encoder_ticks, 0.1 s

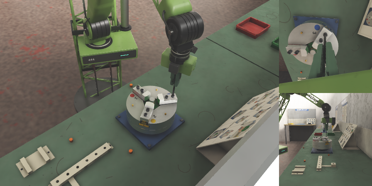R joints -16 26 97 0 57 -120, 788 205 198, 0 0 -100, 70 72 0, 5. Torso joints 567. Base. Camera 1393 -103 838, -67 19 -72, 25 97 2
1868,2343,3148,2047,2700,683,5,567,0,0,2048

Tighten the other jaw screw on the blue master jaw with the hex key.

1868,2344,3149,2047,2698,536,0,567,0,0,2048
